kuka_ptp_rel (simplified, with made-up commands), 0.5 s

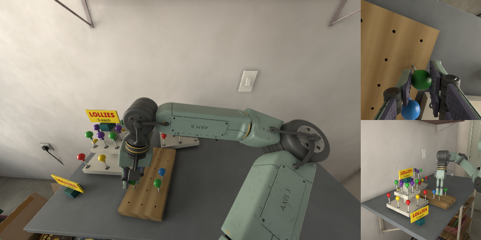R joints 27 108 -61 134 -54 81 -101, 384 268 93, -17 24 -96, -55 79 29, 22. Torso joints 581. Base. Camera 238 35 471, 77 33 -54, 39 -92 0

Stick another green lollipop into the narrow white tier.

PTP_REL {A1 -0.62, A2 1.91, A3 5.99, A4 -5.19, A5 5.15, A6 5.23, A7 -0.49}
GRIP(18.3)
